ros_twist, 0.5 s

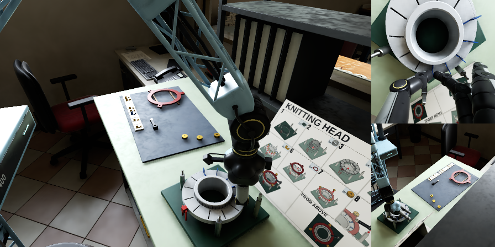R 753 -146 92, 14 5 -99, 48 87 11, 0, tips 0 -13 175, 30 102 174, 0 10 178, -30 95 178. Base. Camera 476 -516 632, 23 79 -57, 96 -28 0

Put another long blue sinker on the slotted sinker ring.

twist: {linear: {x: 0.000, y: 0.000, z: 0.000}, angular: {x: 0.00, y: 0.00, z: 0.00}}
gripper: {position: 0.008}
thumb: {thumb_x: 0.000, thumb_y: -0.009, thumb_z: 0.000}
index: {index_x: 0.000, index_y: 0.006, index_z: -0.005}
middle: {middle_x: 0.000, middle_y: 0.008, middle_z: -0.002}
ring: {ring_x: 0.000, ring_y: 0.011, ring_z: -0.008}
cmd_vel: {linear: {x: 0.000, y: 0.000}, angular: {z: 0.000}}
